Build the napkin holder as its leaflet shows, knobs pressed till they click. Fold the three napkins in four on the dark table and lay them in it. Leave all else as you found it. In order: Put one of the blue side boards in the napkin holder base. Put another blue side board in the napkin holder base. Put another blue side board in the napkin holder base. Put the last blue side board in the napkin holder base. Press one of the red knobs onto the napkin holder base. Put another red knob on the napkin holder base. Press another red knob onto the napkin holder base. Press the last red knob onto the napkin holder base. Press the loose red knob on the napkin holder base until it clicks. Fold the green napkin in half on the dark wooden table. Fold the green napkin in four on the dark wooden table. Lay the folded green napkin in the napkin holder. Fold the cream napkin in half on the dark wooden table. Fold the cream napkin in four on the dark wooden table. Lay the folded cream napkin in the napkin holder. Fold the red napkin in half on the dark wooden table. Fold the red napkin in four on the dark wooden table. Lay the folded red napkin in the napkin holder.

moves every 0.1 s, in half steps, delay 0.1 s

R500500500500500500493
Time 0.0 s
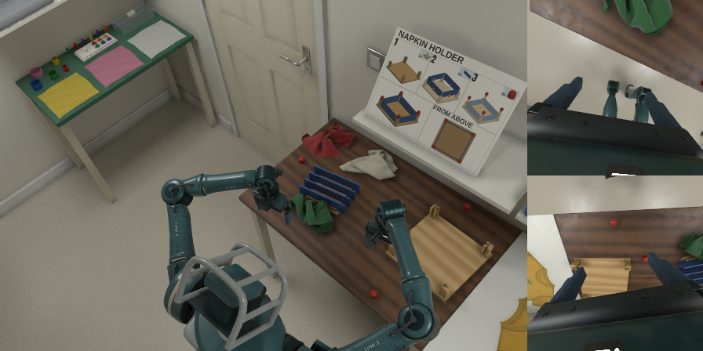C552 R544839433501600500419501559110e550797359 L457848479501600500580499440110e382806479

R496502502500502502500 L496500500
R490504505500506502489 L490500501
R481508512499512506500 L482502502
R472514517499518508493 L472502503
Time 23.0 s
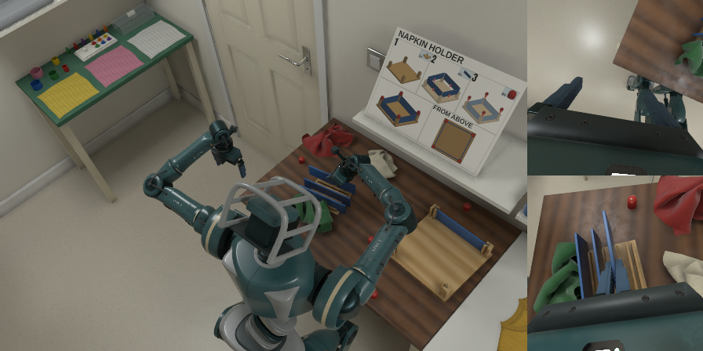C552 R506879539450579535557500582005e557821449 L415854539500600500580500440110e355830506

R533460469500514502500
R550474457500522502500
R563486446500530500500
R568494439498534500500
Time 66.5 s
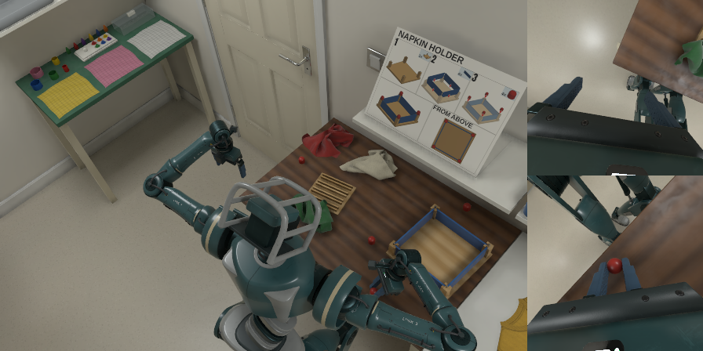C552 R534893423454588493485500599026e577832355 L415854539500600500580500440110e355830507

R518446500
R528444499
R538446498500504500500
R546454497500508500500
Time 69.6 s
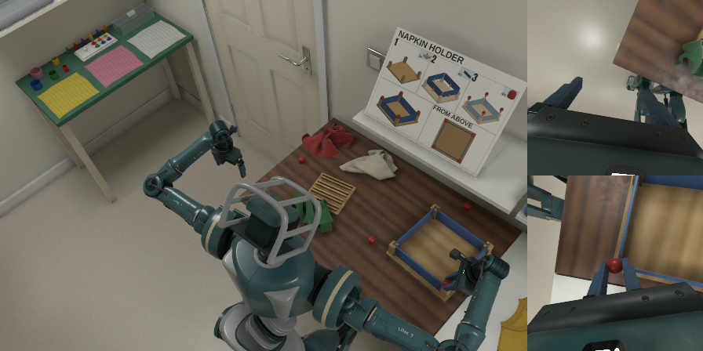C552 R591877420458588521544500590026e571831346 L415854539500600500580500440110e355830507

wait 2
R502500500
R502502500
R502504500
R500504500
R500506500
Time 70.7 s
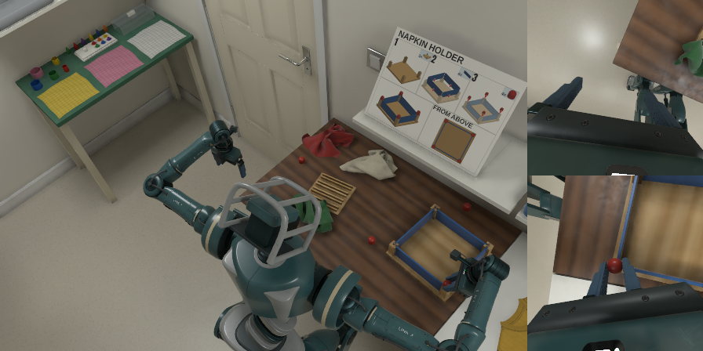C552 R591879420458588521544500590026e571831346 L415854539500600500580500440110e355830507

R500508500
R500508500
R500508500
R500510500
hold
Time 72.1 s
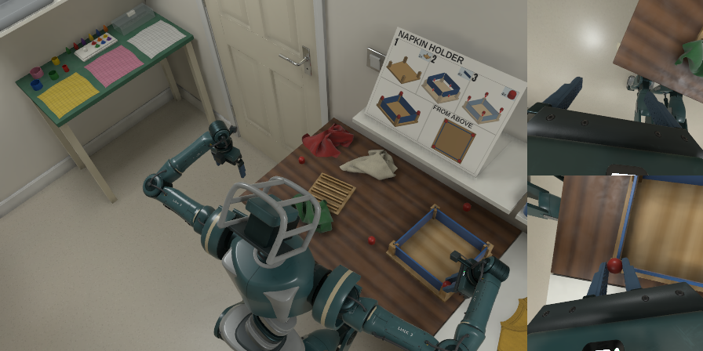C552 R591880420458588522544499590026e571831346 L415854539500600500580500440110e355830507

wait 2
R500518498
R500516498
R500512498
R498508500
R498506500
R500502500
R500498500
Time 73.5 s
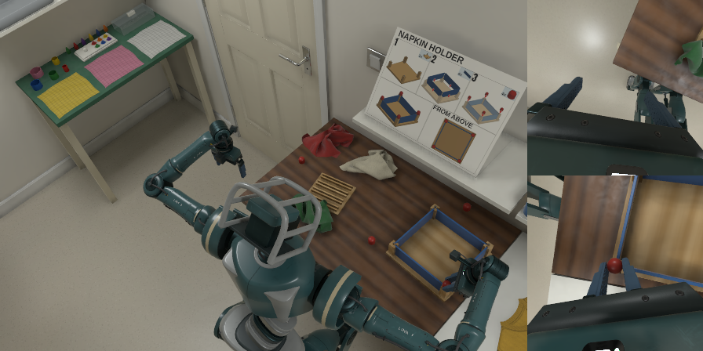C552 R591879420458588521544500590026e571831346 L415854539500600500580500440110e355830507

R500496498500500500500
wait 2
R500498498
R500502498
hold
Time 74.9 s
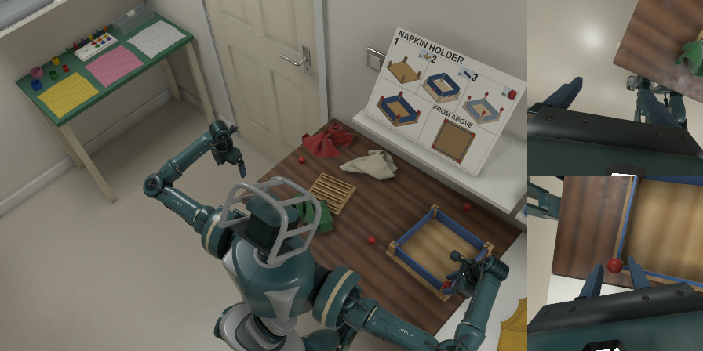C552 R591880420458588521544500590044e571831346 L415854539500600500580500440110e355830507

hold
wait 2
R500494500
R500488500
R500478500
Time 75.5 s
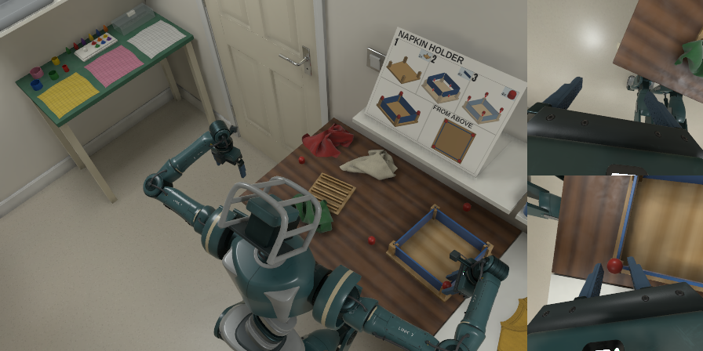C552 R591879420458588521544500590044e571831346 L415854539500600500580500440110e355830507

R500470502
R503468508500504500500
R506470516500510500500
R509478525500518500500
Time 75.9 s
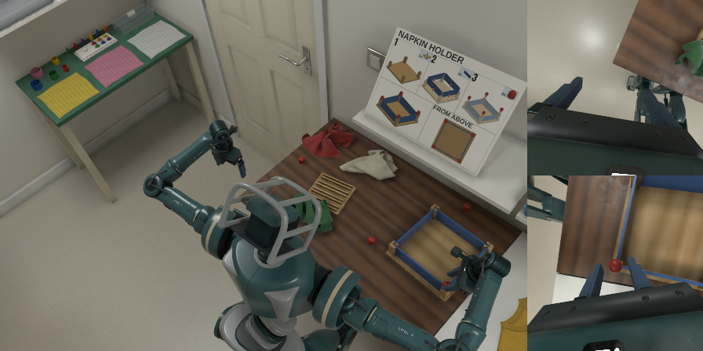C552 R592874420458588521545500589044e572831346 L415854539500600500580500440110e355830507

R512484535502524502500
R515492545502530502500
R517498551502534500500
R519502550502534500500
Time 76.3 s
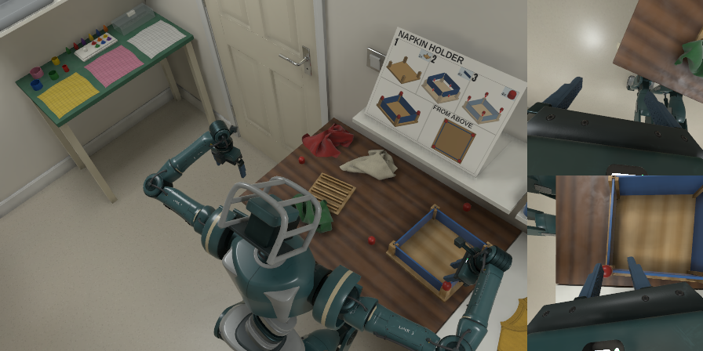C552 R594870428462588529560500580044e573830349 L415854539500600500580500440110e355830507

R519502552502536500500
R519500552502536500500
R517500551502536500500
R517500551502534502500
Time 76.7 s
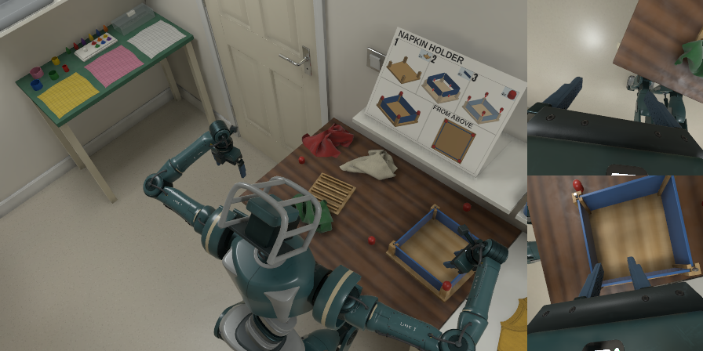C552 R597870437469588537577499564044e576830353 L415854539500600500580500440110e355830507

R519500550502534500500
R521500550502536500500
R519500550502536500500
R519500548502536500500e509492525
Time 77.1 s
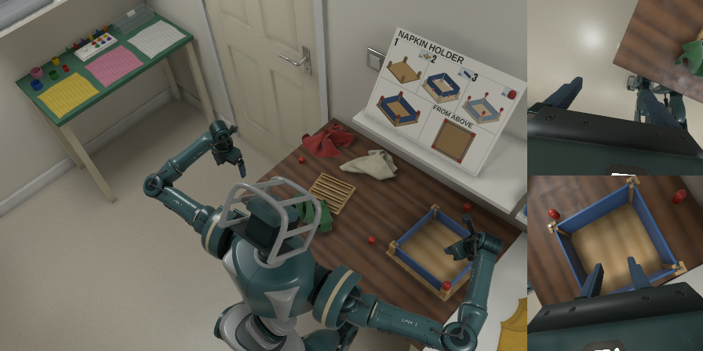C552 R602870450481587546592499539044e578830357 L415854539500600500580500440110e355830507

R519500550502536500500e511488529
R519500550502536500500
R519502550502534500500
R523502550502534500500
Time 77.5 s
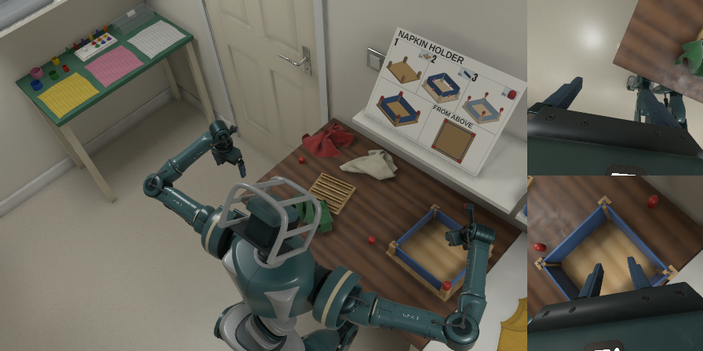C552 R606870461494586550599499513044e580828363 L415854539500600500580500440110e355830507

R527504554500536500500
R532508559500536500500
R537512565502534500500
R543514570502532500500
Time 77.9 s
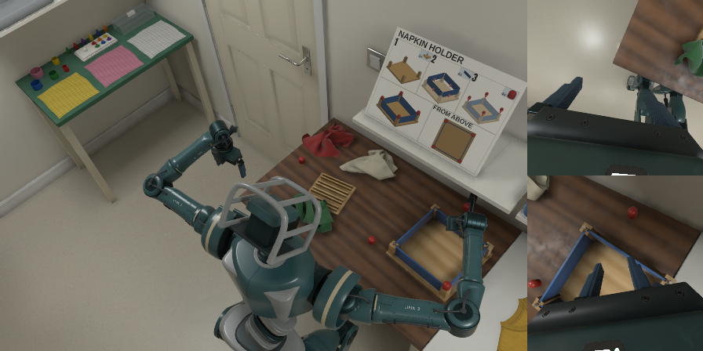C552 R611871471505586551600500491044e583827373 L415854539500600500580500440110e355830507

R546518574500532500500
R548520578500532498500e503490592
R548522576500532498500e497496595
R545520568500528498500e493506593
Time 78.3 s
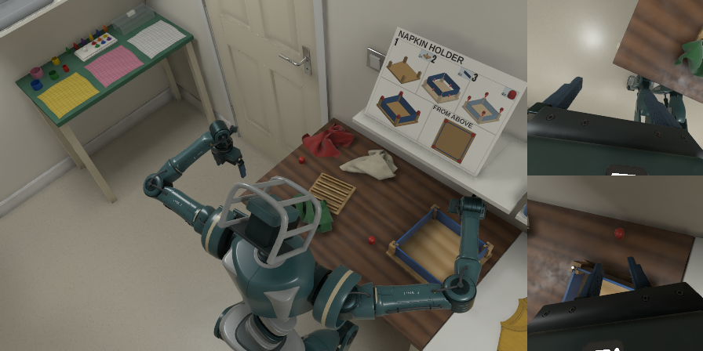C552 R621875488518586548593500464044e585826391 L415854539500600500580500440110e355830507

R540528558500524500500e488512584
R533534545502518498500
R523542532500512498500
R516546521
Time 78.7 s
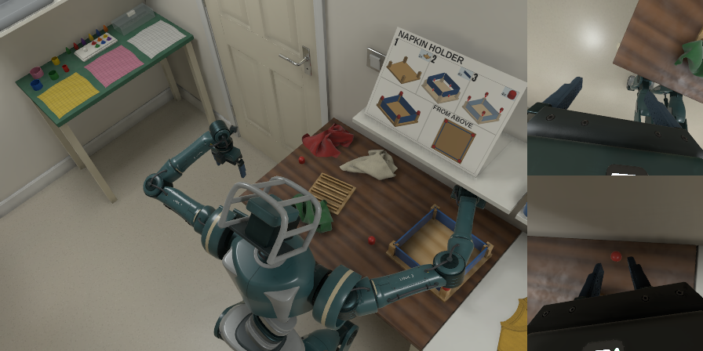C552 R629881501526586544586500448044e583828409 L415854539500600500580500440110e355830507

R511546513
R507542505
R502538504
R502534502
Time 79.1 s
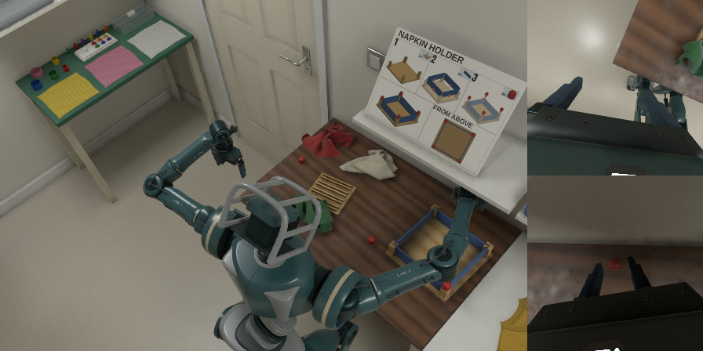C552 R632890504528586543584500446044e581833415 L415854539500600500580500440110e355830507

R500530500
R500522500
R500516500
R500510500
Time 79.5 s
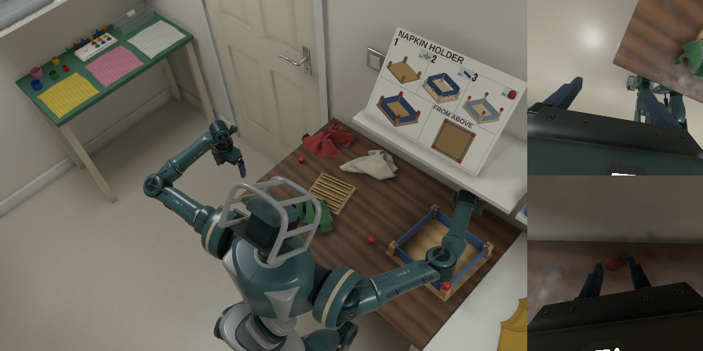C552 R632896505528586543584500446044e580836416 L415854539500600500580500440110e355830507

R500504500
hold
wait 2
R500500502
R498502504
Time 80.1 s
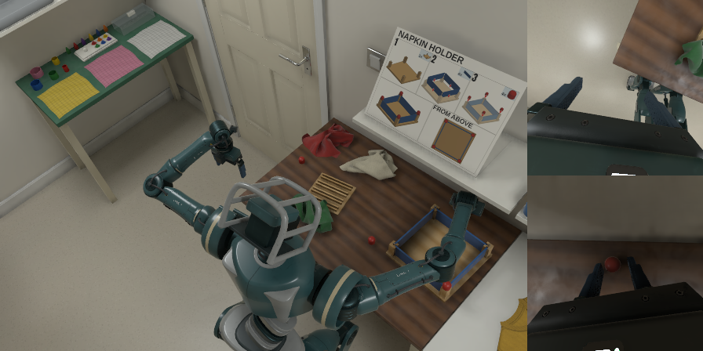C552 R632898505528586543584500446044e580837416 L415854539500600500580500440110e355830507

R499502506
hold
R500500502
hold
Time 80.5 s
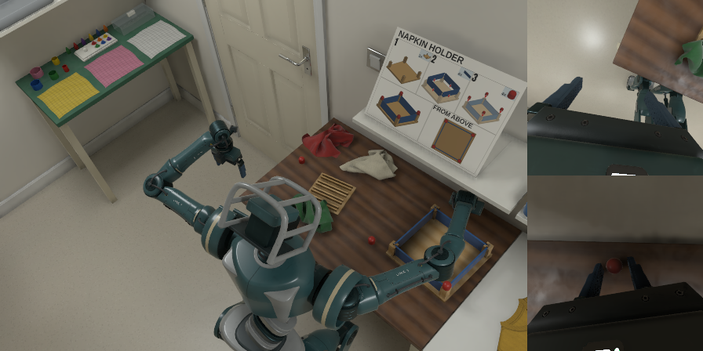C552 R632898506528586543584500446044e580837417 L415854539500600500580500440110e355830507

hold
R500500500502500500460
R500500500502500500460
R500500500500500500463
hold
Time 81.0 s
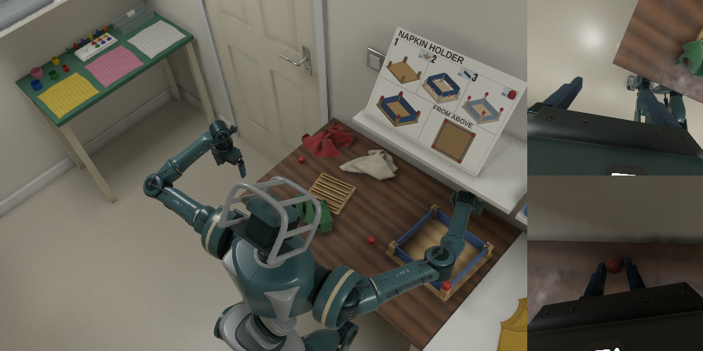C552 R632898506528585544584500446033e580837417 L415854539500600500580500440110e355830507

hold
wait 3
R500494500
R500488500
R500478498
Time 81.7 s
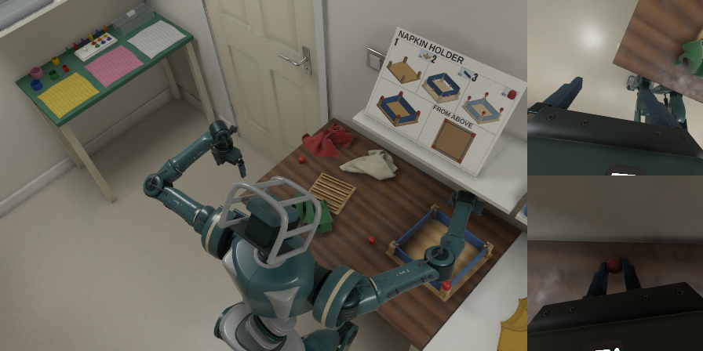C552 R632898506528586544585500447026e580837417 L415854539500600500580500440110e355830507

R500470498
R500458498
R500450496
R499442490
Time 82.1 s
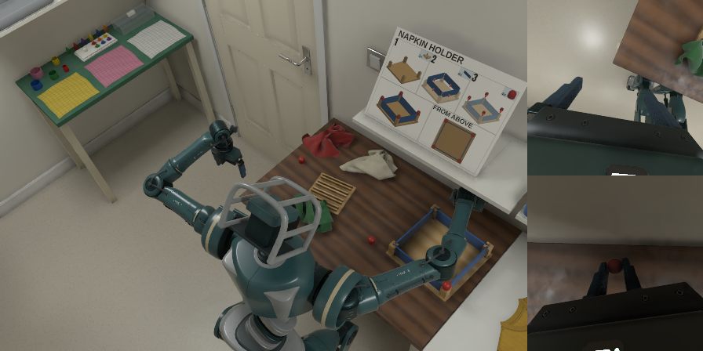C552 R632892506528586544584500446026e581834416 L415854539500600500580500440110e355830507

R498440484
R499444472500502502500
R498452460500504502500
R497466446500508500500
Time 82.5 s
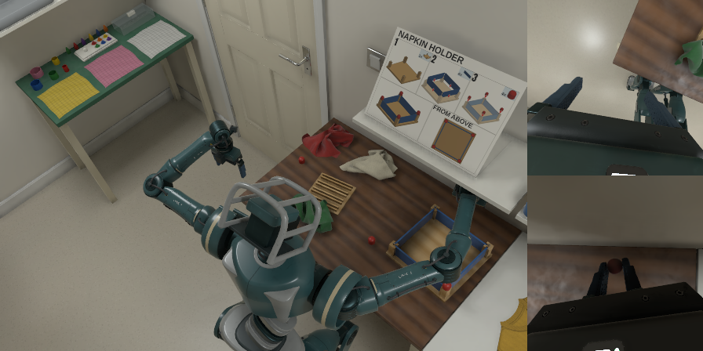C552 R631879502528586544584500446026e582828410 L415854539500600500580500440110e355830507

R495480434500510500500
R494492424500510500500e508486421
R494498418500512500500
R492500416498514502500
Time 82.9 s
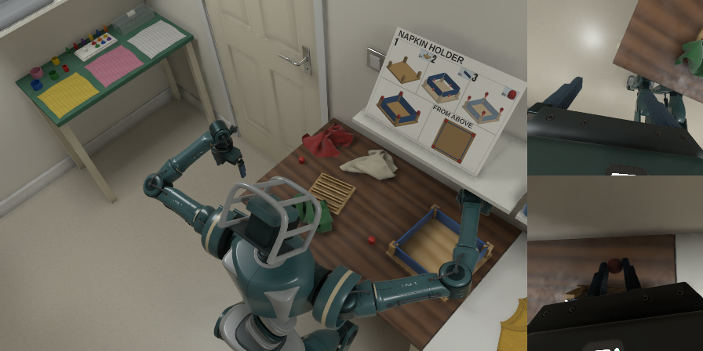C552 R631874488531585542580500440026e585824395 L415854539500600500580500440110e355830507

R494500416498514502500
R494500416500512500500
R494500416500512500500
R494500416500512500500
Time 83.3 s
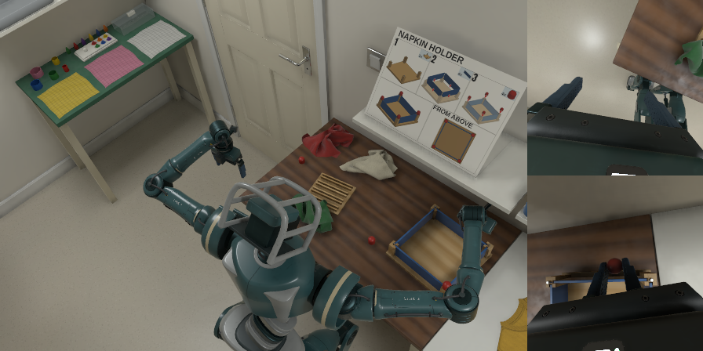C552 R629874470535585539574500433026e584825378 L415854539500600500580500440110e355830507

R494502422498512502500
R495504434498510502500
R497506450500508500500
R499508468
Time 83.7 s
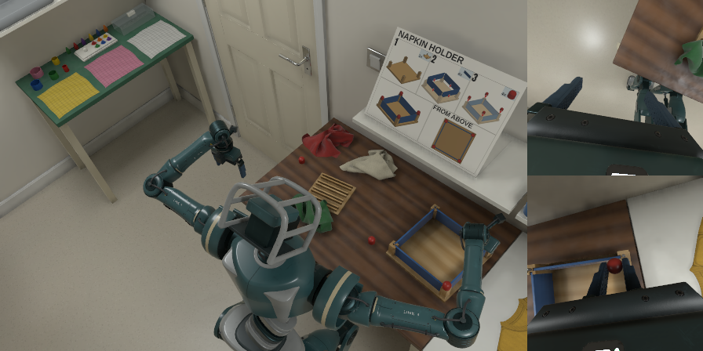C552 R628874454538586535568500427026e580827364 L415854539500600500580500440110e355830507

R498508484500502500500
R499506494
R500504498
hold
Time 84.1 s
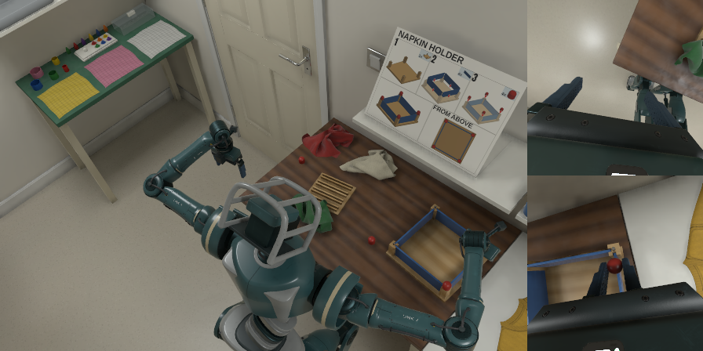C552 R628876449539585535566500425026e579828360 L415854539500600500580500440110e355830507

hold
hold
R504500504
R509500507
R513500511
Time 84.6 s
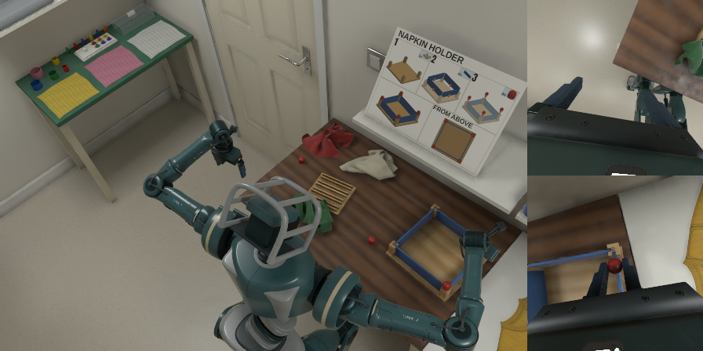C552 R628876449539586534566500425026e579828360 L415854539500600500580500440110e355830507

R516500515
R516498517
R516498515
R516498515
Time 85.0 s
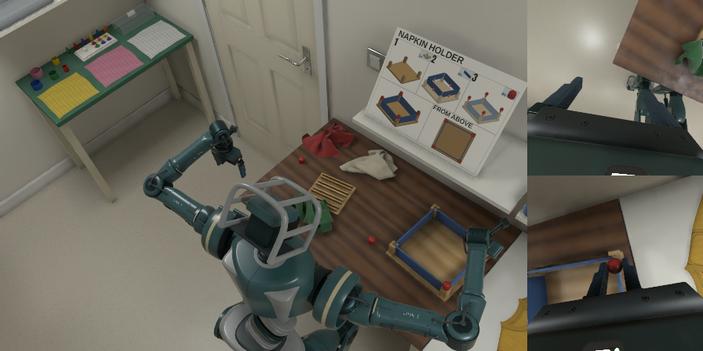C552 R631876452538586534566500425026e580828363 L415854539500600500580500440110e355830507

R517500512
R511502509
R504502504
R502504500
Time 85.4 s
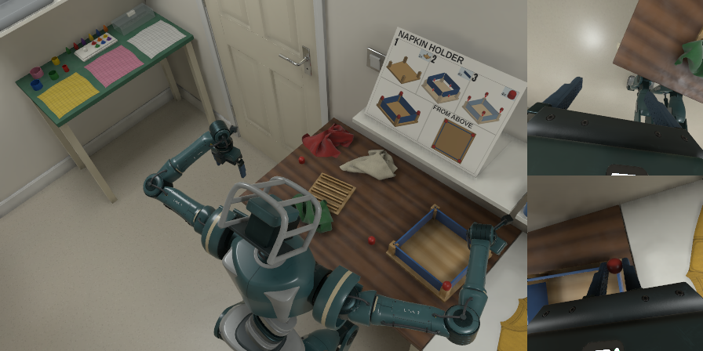C552 R634876455538586535566500425026e581827367 L415854539500600500580500440110e355830507

R500506500
R500508500
R500508500
R500508500e500496502
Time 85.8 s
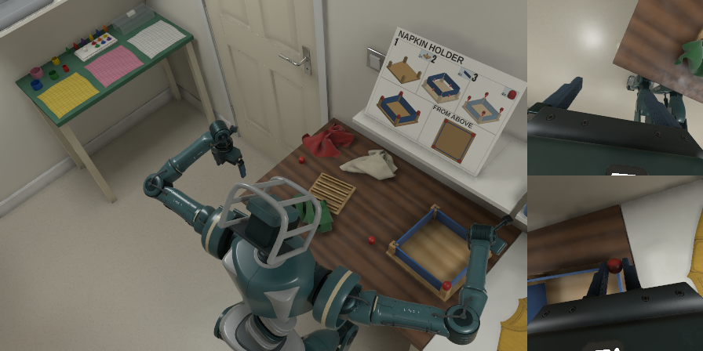C552 R634877455539586535566500425026e581828367 L415854539500600500580500440110e355830507

R500508500e500492502
Re500496500
R500502500
hold
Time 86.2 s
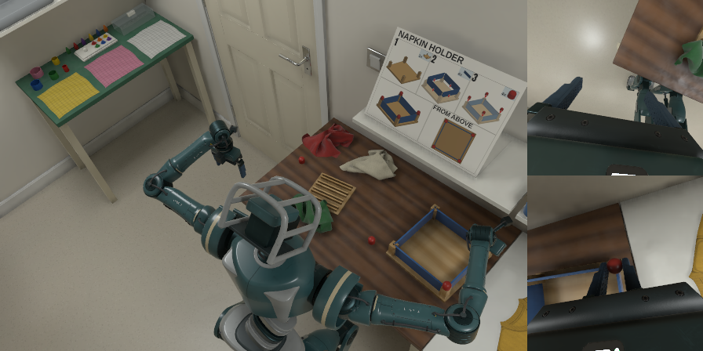C552 R634878455539586535566500425026e582827367 L415854539500600500580500440110e355830507

hold
hold
R500502500
hold
R500506500
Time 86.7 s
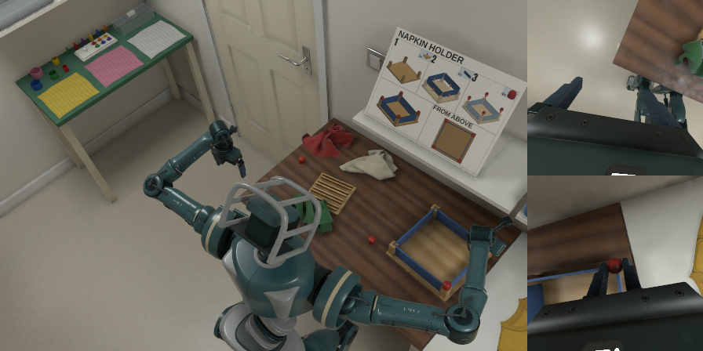C552 R634879455539586535566500425026e582827367 L415854539500600500580500440110e355830507

R500506500
R500508500
R500508500
R500512498
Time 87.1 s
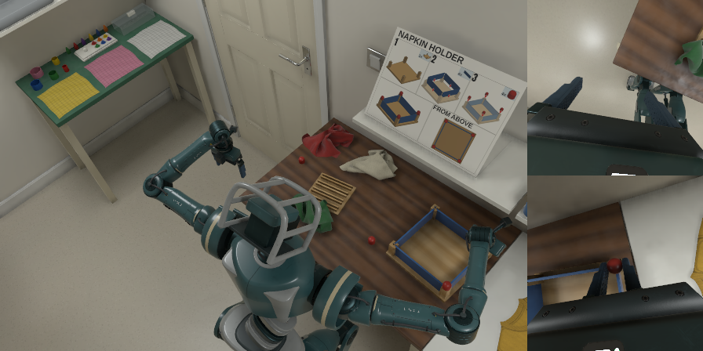C552 R634880455539585535566500425026e582827367 L415854539500600500580500440110e355830507

R500514498
R500516498
hold
R500518498
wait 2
R500516498
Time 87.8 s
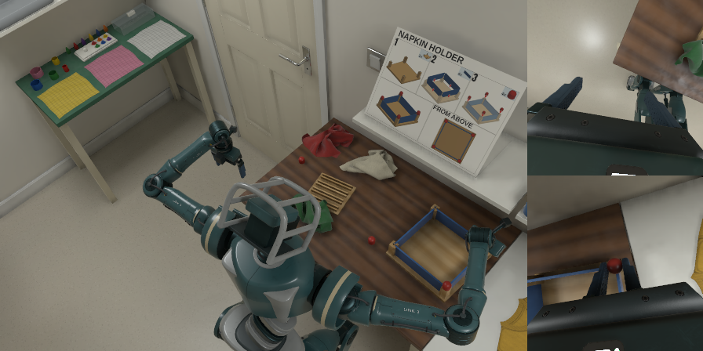C552 R634880455540585535566500425026e581827367 L415854538500600500580500440110e355830506

R500514498
R500512498
R500508498
R500504498
R500502500
R500498500
R500496500
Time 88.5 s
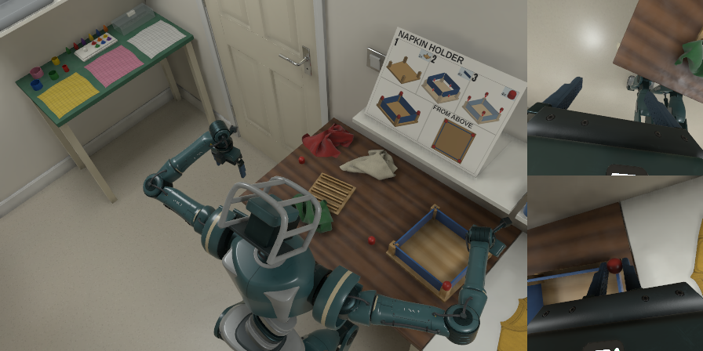C552 R634880455539585535566500425026e582827367 L415854539500600500580500440110e355830507

R500494500
R500494500
R500496500
hold
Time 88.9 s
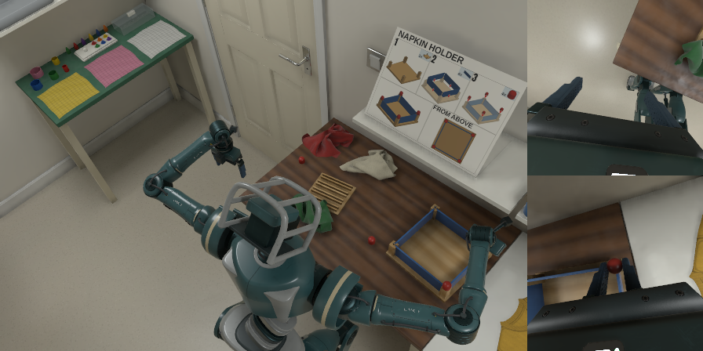C552 R634879455539586534566500425026e581827367 L415854539500600500580500440110e355830507

hold
R500502500
R500504500
R500506500
R500506500
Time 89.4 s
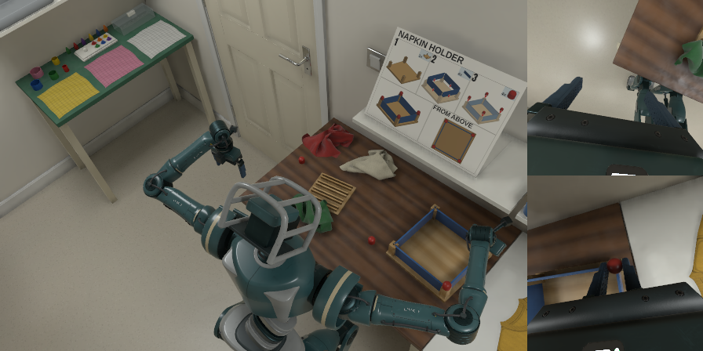C552 R634879455539586535566500425026e581827367 L415854539500600500580500440110e355830507

hold
R500502500
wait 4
R500502500
hold
hold
R500502500500500500518
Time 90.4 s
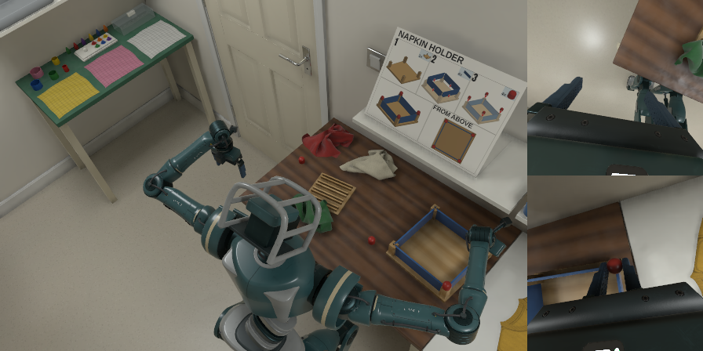C552 R634880455539585535566500425026e582827367 L415854539500600500580500440110e355830507

hold
hold
hold
hold
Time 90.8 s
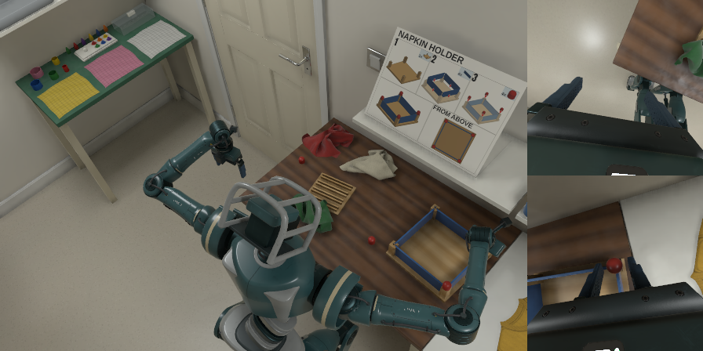C552 R634880455539585535566500425044e582827367 L415854539500600500580500440110e355830507

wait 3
R500496500
R498488500
R498478498
R498470498
R492466497
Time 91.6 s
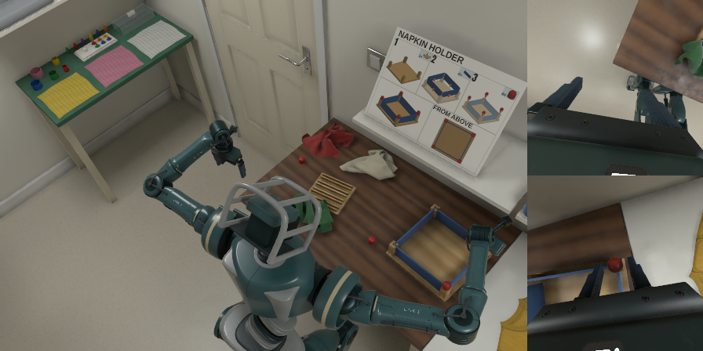C552 R634877455539585535566500425044e581827367 L415854539500600500580500440110e355830507

R484464498
R470468499
R456474500
R440484504
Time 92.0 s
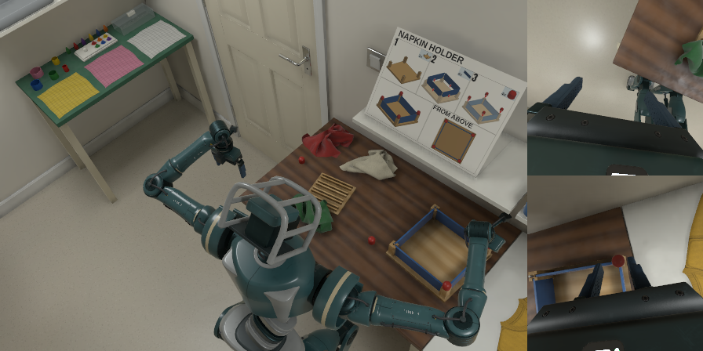C552 R631870454539585535566500425044e581826365 L415854539500600500580500440110e355830507

R428492507498498502500
R417498514498496502500
R411500519498492502500
R406504523496490502500
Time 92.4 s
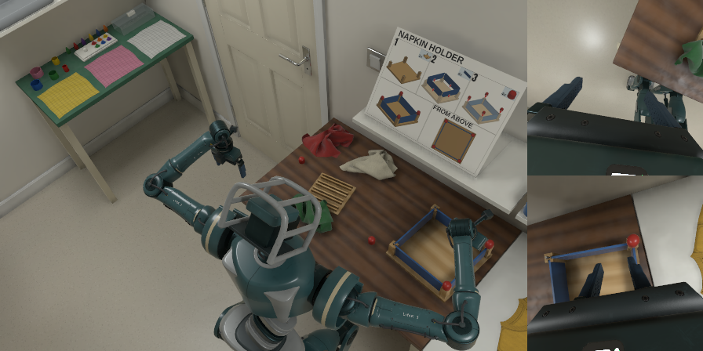C552 R616868456538586535567500426044e580826363 L415854539500600500580500440110e355830507

R402506528496490504500e506488518
R400506530496488504500e507480527
R400506528496488504500e509486531
R400508528494488505500e510486543
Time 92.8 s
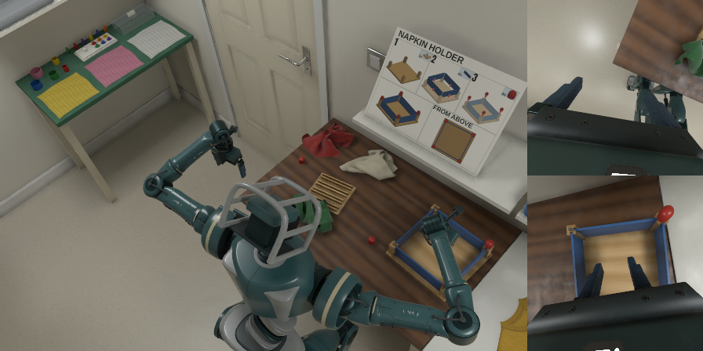C552 R595869461534587535573500431044e581824366 L415854539500600500580500440110e355830507

R398508530496488504500
R400506530496488504500
R400506528496488504500
R400508528496490504500
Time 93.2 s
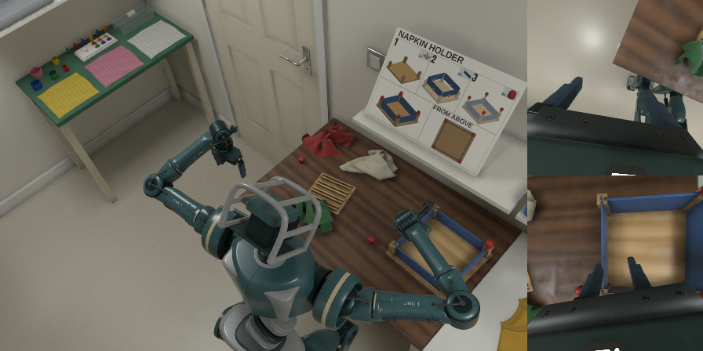C552 R573870467528589535579499438044e583821376 L415854539500600500580500440110e355830507

R400508528496490504500
R410512527496490502500e500482576
R422520522496490502500e495484571
R438530518498492502500
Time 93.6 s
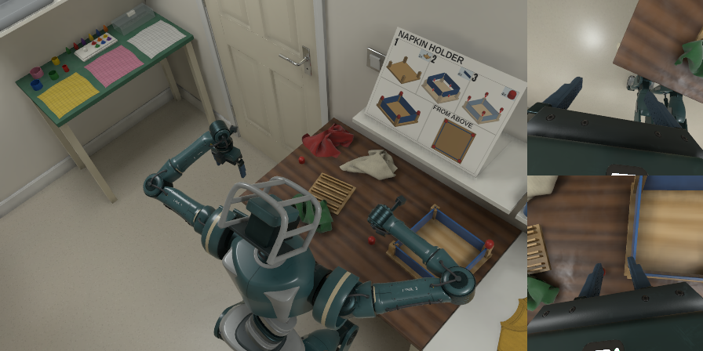C552 R555872472524591535582500443044e584817392 L415854539500600500580500440110e355830507

R455542516
R473552513500498502500
R485558510
R490556505
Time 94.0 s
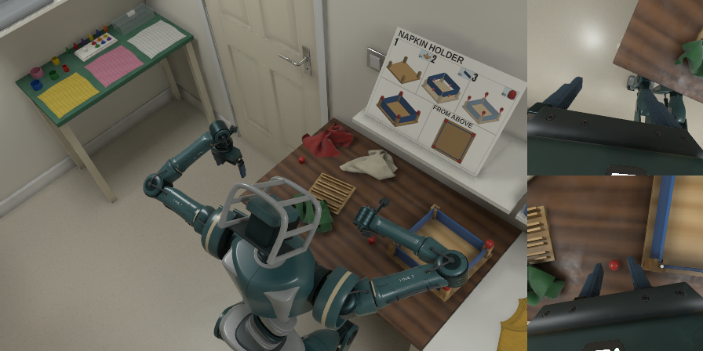C552 R542881476522591534585500447044e583819404 L415854539500600500580500440110e355830507

R494552503
R496544502
R498538502
R500530500e499512506
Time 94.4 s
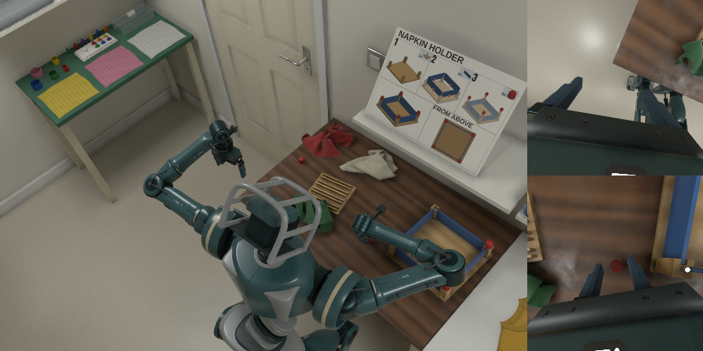C552 R541892477521591535585500447044e583825407 L415854539500600500580500440110e355830507

R500526500e499508506
R500520500
R500512500
R500506498
